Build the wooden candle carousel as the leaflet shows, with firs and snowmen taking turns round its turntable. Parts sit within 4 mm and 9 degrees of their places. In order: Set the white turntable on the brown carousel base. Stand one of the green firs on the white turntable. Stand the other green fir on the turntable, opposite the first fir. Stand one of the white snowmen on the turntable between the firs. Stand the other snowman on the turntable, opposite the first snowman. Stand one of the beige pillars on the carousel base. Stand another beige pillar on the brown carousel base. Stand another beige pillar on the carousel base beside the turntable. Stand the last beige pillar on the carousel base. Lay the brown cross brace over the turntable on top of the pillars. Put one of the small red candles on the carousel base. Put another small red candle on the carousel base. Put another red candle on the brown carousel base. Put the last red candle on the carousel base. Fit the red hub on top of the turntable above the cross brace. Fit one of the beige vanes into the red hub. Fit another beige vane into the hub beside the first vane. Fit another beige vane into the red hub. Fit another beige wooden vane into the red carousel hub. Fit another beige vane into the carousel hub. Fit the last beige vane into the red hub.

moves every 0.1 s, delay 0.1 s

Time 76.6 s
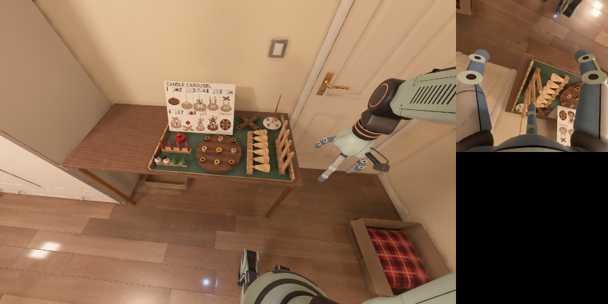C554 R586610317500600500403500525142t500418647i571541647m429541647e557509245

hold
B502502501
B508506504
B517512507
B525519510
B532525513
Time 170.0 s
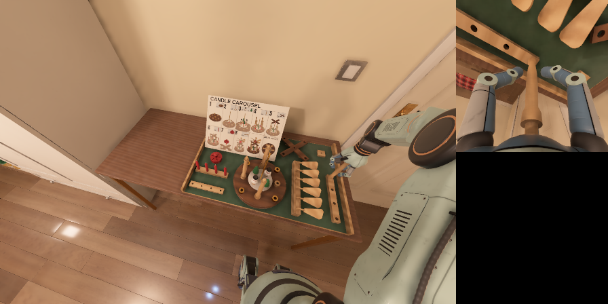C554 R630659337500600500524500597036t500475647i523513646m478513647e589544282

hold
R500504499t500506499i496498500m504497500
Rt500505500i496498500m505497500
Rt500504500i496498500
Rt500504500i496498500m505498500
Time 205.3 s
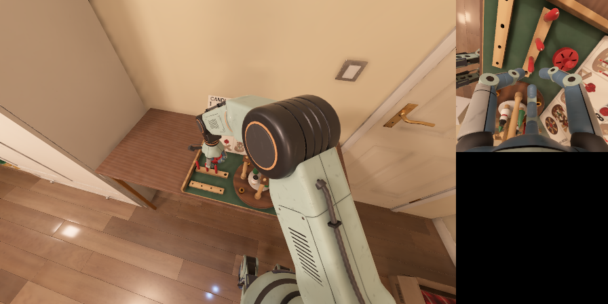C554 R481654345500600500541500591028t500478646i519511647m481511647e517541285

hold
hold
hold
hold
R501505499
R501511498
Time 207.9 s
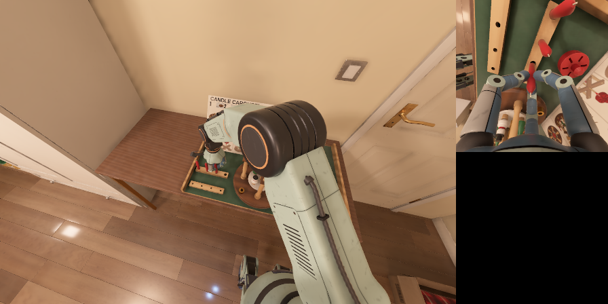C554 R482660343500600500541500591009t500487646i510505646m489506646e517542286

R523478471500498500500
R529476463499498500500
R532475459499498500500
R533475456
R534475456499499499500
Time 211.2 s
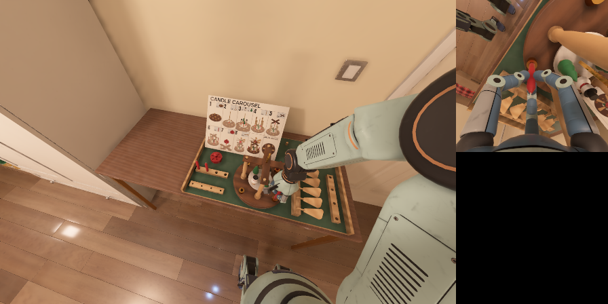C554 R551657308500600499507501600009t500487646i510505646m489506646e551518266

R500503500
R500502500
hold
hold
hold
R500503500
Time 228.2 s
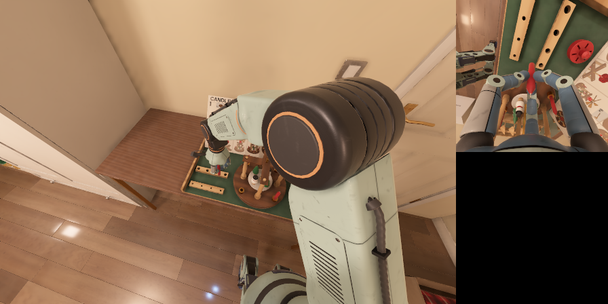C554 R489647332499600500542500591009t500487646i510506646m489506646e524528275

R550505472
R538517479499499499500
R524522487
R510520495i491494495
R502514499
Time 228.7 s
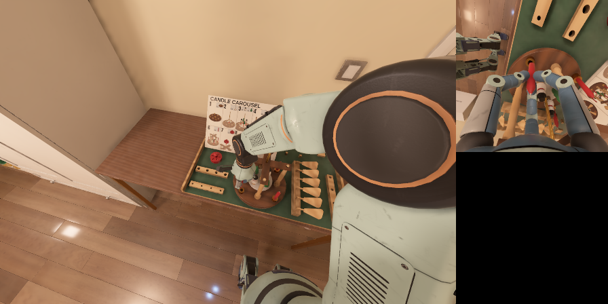C554 R512652318500600499541501591009t500487646i510506646m489506646e535522270

hold
hold
hold
R500500500
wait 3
R501502500
R501503499
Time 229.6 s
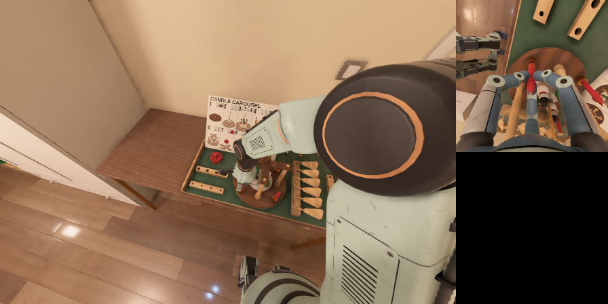C554 R513655318500600499541501591009t500487646i510505646m489506646e534523271

R501504499
R500504500
R500504500
R500504500
R500504500
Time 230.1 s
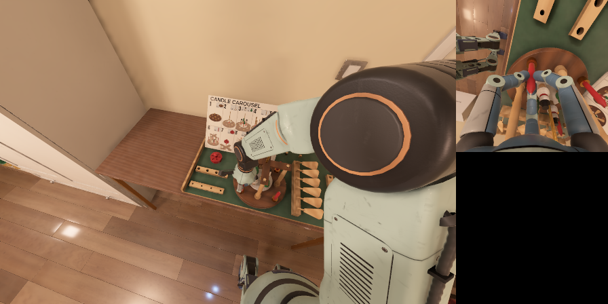C554 R513657318500600499541501591009t500487646i510505646m489506646e534524273

R500503500
R500502500
hold
hold
hold
R500503500
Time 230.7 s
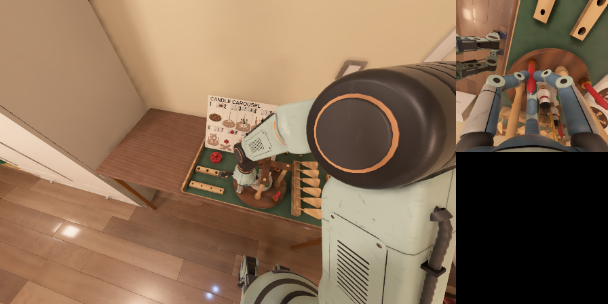C554 R513658318500600499541501591009t500487646i510505646m489506646e534524274

R500506500
R500507500
R500507500t500506497i493496496m507496496
Rt500502499i498499499m503498499
Rt500499500i501501500m499501500
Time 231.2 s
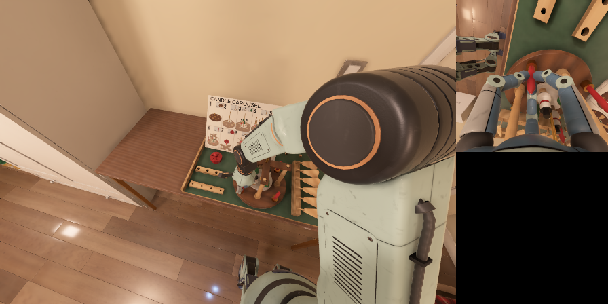C554 R513661318500600499541501591009t500487646i510506646m489506646e533526275

Rt500497500i503502500m497502500
Rt500495500i504502500m496503500
Rt500493500i508504500m494503500
Rt500495500i506503500
hold
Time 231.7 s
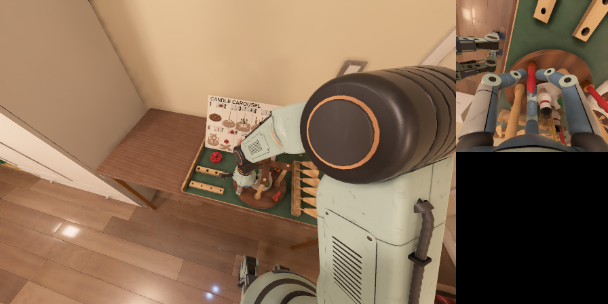C554 R513661318500600499541501591022t500480646i516509646m484509646e533526275

hold
Rt500500501
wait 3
R500493500
R500485500t500494500i505504501m495503501
R500475500t500482500i516509501m485509501
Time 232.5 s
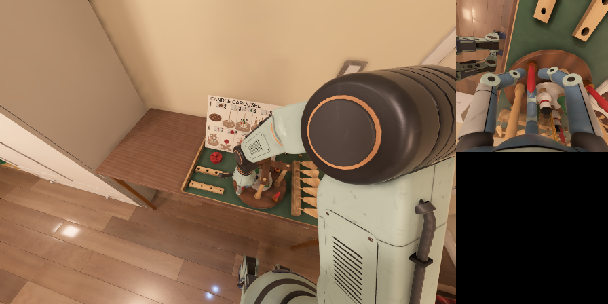C554 R513660318500600499541501591026t500479647i518510646m482510646e533525275

R497470502500502500500t500473500i524514500m477514500
R485474508500507500500
R472485516501511500500i512507499
R462499526501514500500
R457509534500514500500
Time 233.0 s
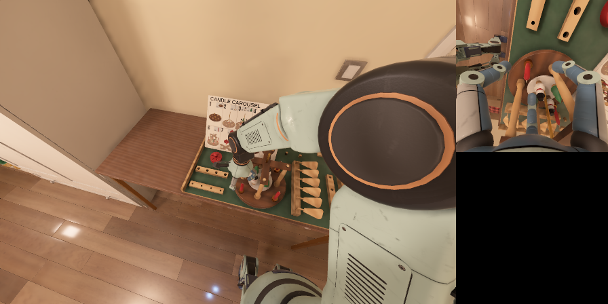C554 R504648323500600500551500586080t500452647i542524647m459524647e530523271

R460513543
R467514550501500500500
R475515554501494501500
R479515556501491501500
R482516556501489501500
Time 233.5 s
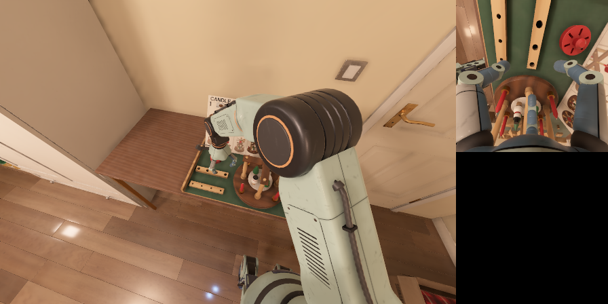C554 R486655349500600499555501583082t500451647i542524646m458524646e519544289

R484516552501488500500
R489515540501490500500
R494515526501493501500
R498515513
R500514505
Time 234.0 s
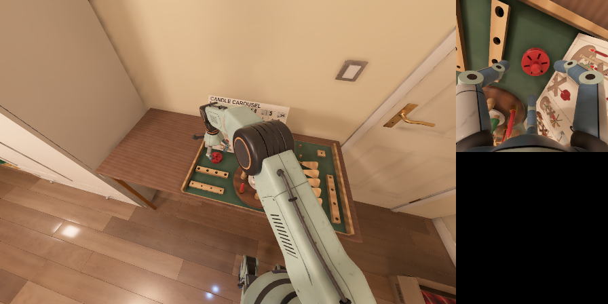C554 R480662369500600499541501591082t500451647i542524646m458524646e515565298

R500509501
R500503500501500500500
hold
hold
hold
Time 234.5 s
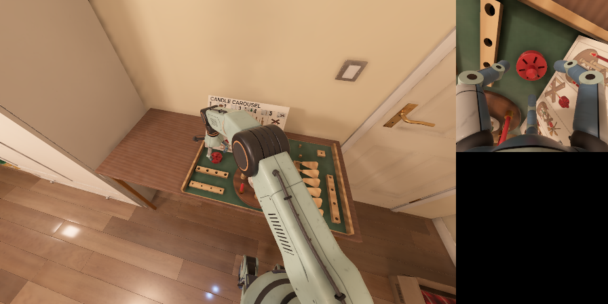C554 R479666370500600500541500591082t500451647i542524646m458524646e514568299

R501505500
R501512499
R501521499
R500526500
R500523500
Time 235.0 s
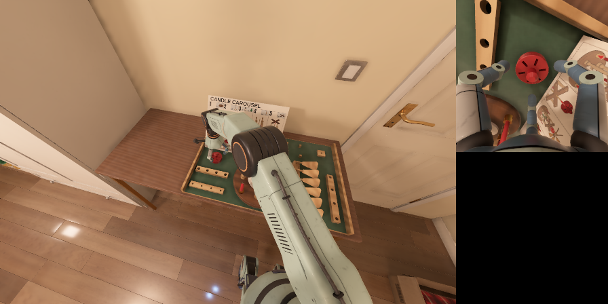C554 R480671370500600500541500591082t500451647i542524646m458524646e514570300

R500516500t500505500i496498500m504497500
R500508500
R500504500t500505500i496498500m504497500
Rt500505500i496498500m504498500
Rt500505500i496498500m504498500
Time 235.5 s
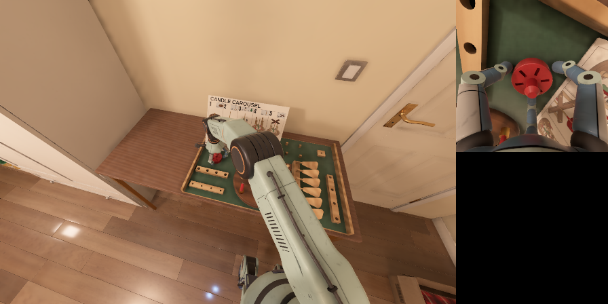C554 R480679370500600500541500591073t500456647i539523646m461522646e513575301

Rt500505500i496498500m504498500
Rt500506500i496498500m504498500
Rt500501499i499500500m501500500
Rt500505499i495497499m505497499
Rt500509497i489493497m511493497
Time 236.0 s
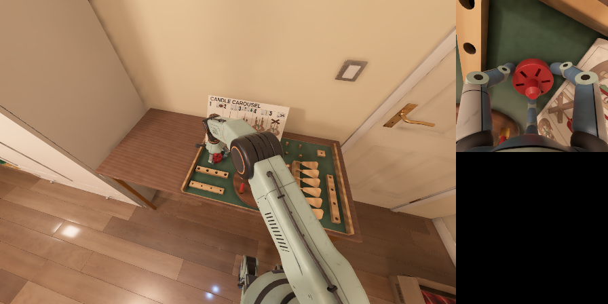C554 R480679370500600500541500591065t500461647i536521647m465521647e513575301

Rt500512497i485491496m515491496
R500499500
R500494500
R501487499
R507478495
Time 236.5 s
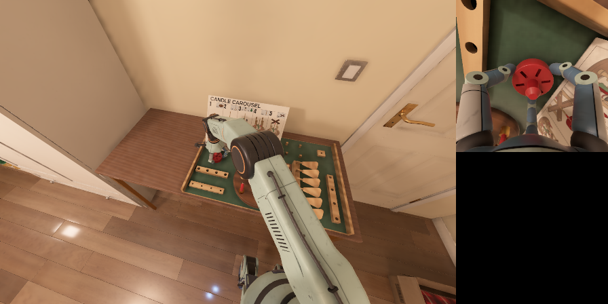C554 R480676370500600500541500591063t500462646i535520646m466520646e514573301

R514470492
R522462488
R527455485
R529453483
R530454482
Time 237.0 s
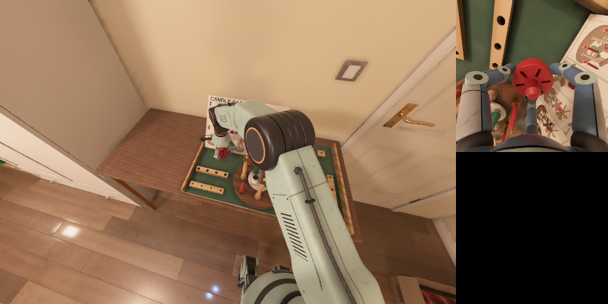C554 R492655363499600501541500591063t500462646i535520646m466520646e522549293

R530453482
R531452483
R531453483
R531453482
R531455480
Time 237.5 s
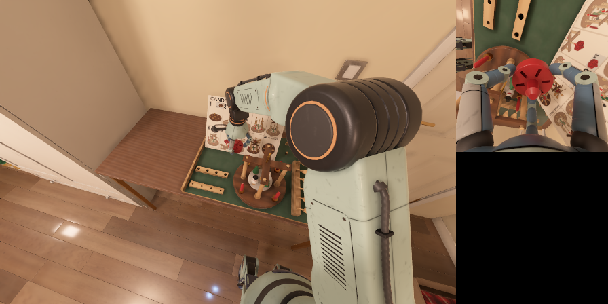C554 R507632354499600501541500591063t500462646i535520646m466520646e532532282

R532456479499500499500
R533457477
R534460475
R537467471
R537478470m515493496
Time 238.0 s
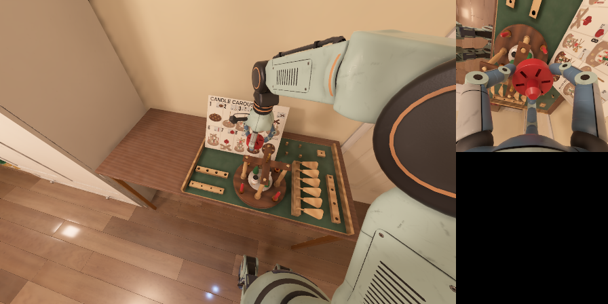C554 R527608339500600501541500591063t500462646i535520646m466520646e544514259

R531495476499500499500
R523510483
R512517492
R503515498
R500508500
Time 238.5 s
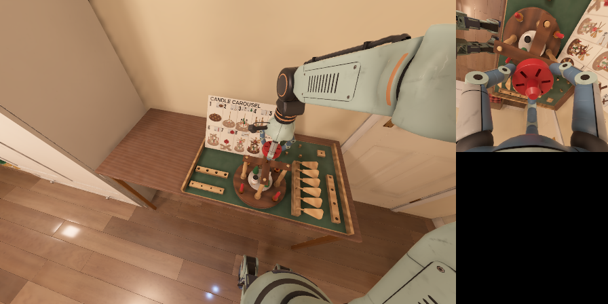C554 R537611331500600500541500591063t500462646i535520646m466520646e547511254

hold
hold
hold
hold
R499502500501500499500
R498504499
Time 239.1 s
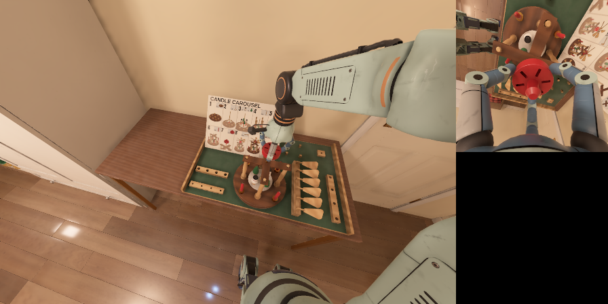C554 R537612331501600500541500591063t500462646i535520646m466520646e547511254

R499504499501499500500
R500504500
R500504500
R500504500
R500503500
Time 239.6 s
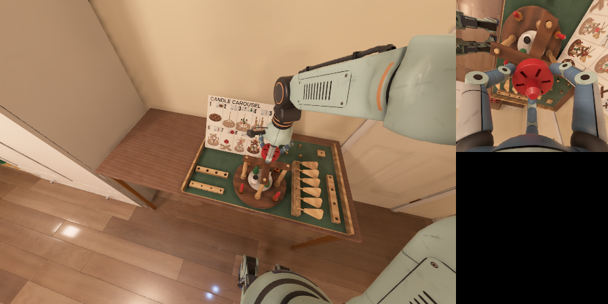C554 R537615331501600501540498592063t500462646i535520646m466520646e547512254

R500503500
R500502500
R500501500
hold
hold
R500503500
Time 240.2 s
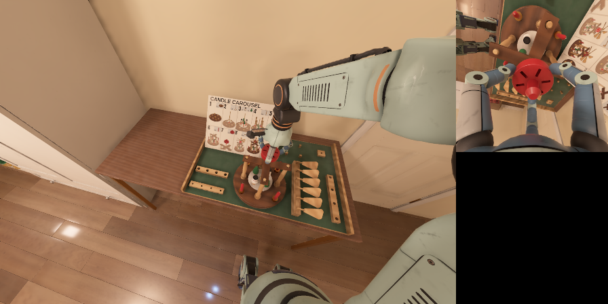C554 R537616331501600501540498592063t500462646i535520646m466520646e547512255

R500507500
R500508500
R500507500t500508498i489494497m511494497
R500504500t500503499i496498499m504498499
Rt500499500i501501500m499501500
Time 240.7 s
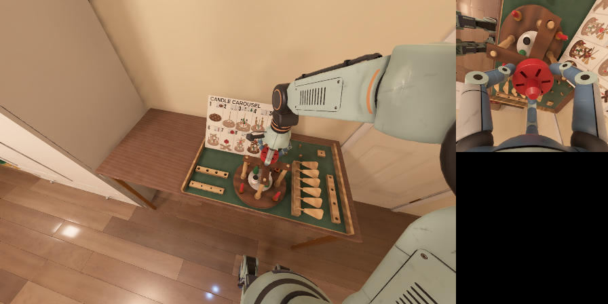C554 R537619331501600501540499592063t500462646i535520646m466520646e547512256

R500500500t500497500i503501500m497502500
Rt500495500i504502500m496502500
Rt500492500i506503500m494503500
Rt500494500i504502500m496502500
Ri502501500
hold
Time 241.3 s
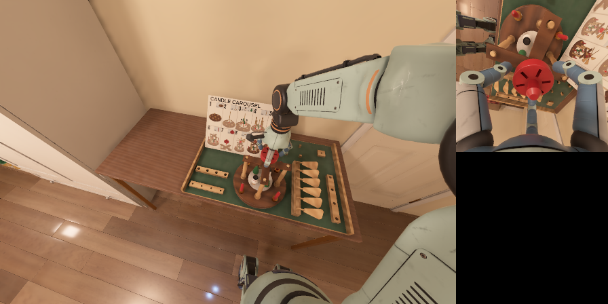C554 R537619331501600501540498592077t500454646i541524646m460523646e547513256

hold
R500493500
R501485500500501500500t500506500i495497500m505497500
R508478499500505500500t500512500i490494500m510494500
R517477497500511501500t500512500i490494500m510494500
R530488489500518503500t500512500i490494500m510494500
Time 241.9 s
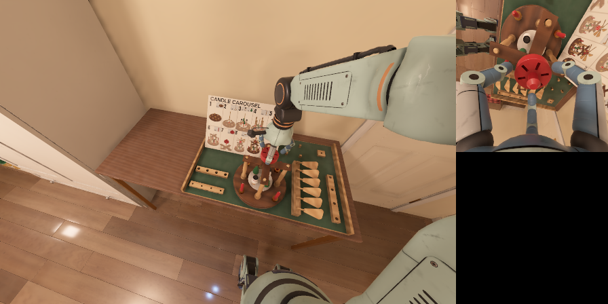C554 R539612331501600502545498589064t500461646i535520646m465520646e548511252

R540504480500523504500t500512500i490494500m510494500
R541520471500522504500t500511500i490494500m510494500
R536532466500519504500t500512500i490494500m510494500
R532540464499517504500t500507500i490494500m510494500
R529543465499517504500t500505500i496498500m504498500
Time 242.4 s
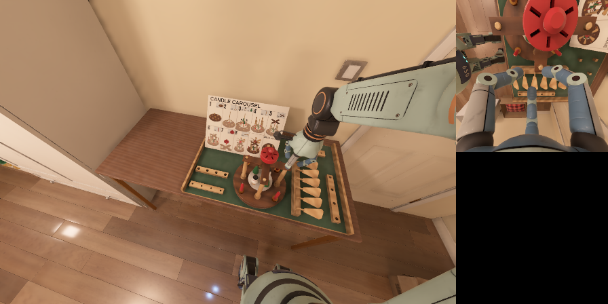C554 R557618319494600503573502569034t500477646i523513646m478513646e552508245

R526546467499517506500t500503500i496498500m504498500
R524548467499517507500t500502499i498499499m502499499
R522550469499517506500t500505498i493496497m507496497
R520548472499516504500t500501499i498499499m502499499
R516544476498514502500t500504499i494497498m506497498
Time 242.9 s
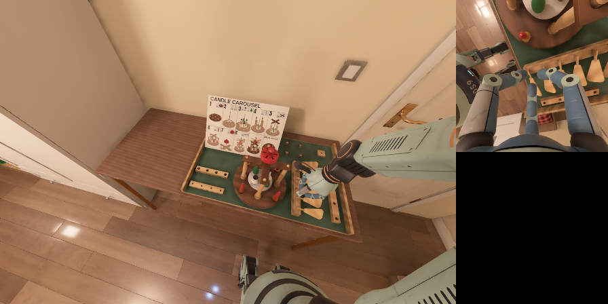C554 R570643301483599504590513542019t500483646i516509646m485509646e560511252

R512536482498510501500t500507497i491495496m509495496
R506527490499505500500t500508497i490494495m510494495
R502518497t500498501i502501501m498501501
R500509500t500493504i508504505m492504505
hold
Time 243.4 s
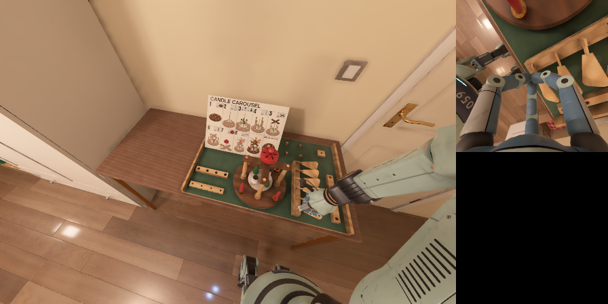C554 R576661293482598505595517527001t500490643i507504642m493504642e570519263

R499500500
hold
R500500500m499501500
hold
hold
R500507500500501500500
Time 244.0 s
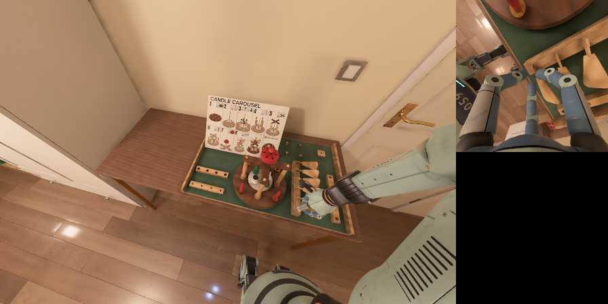C554 R576662293482598505595516527018t500483647i515508647m485508647e570519263

R500513501
R500516501
R500515500t500506500i495498500m505497500
R500509500
R500504500t500506500i495497500m505497500
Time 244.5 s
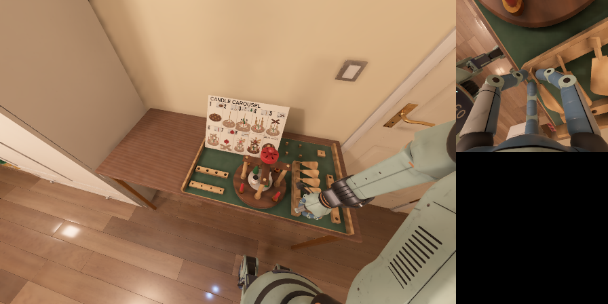C554 R575669293482598505595516526014t500486647i513507647m486507647e573524269

Rt500506499i499499499m506497499
R500500500t500506500m506498500
Rt500506500m506498500
Rm505498500
Rt500503497i493496497m505498496
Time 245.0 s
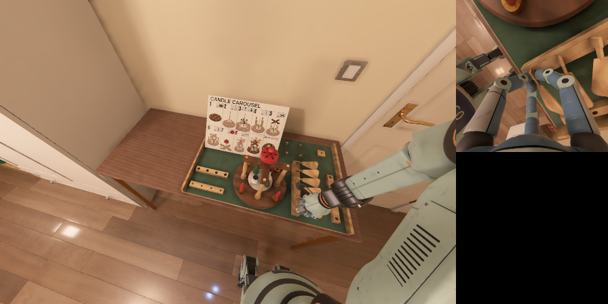C554 R575669293482598505595516526004t500493648i513507647m493504648e573524269

Rt500507495i489494494m509495493
Rt500509493i485492492m512493490
Rt500508496i488493494m510495494
Rt500506496i491495495m508496495
Rt500506497m507496496
R500499500
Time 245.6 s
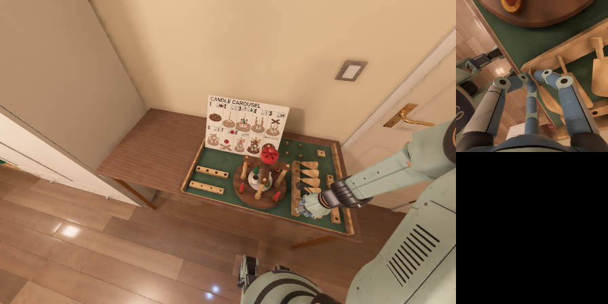C554 R575669293482598505595516526001t500493646i511506647m494503646e573524269

R500493500
R500486500
R497478503499503500500
R492472506498507501500
R485463512498512501500
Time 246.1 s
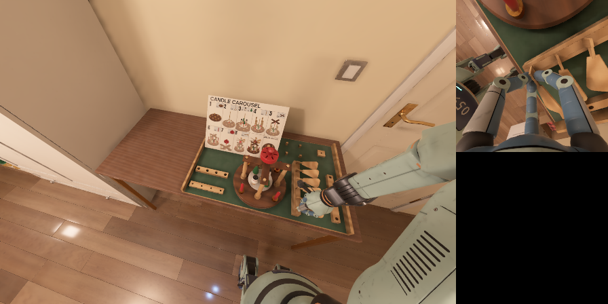C554 R575664294482598505596516524001t500493646i511506646m494503646e570520265

R480456517497516501500i491494495m508496495
R477452519497519502500t500508496i489494494m510495494
R475451520496521503500t500509495i488493493m511494493
R474450521496521503500
R474451522496521503500
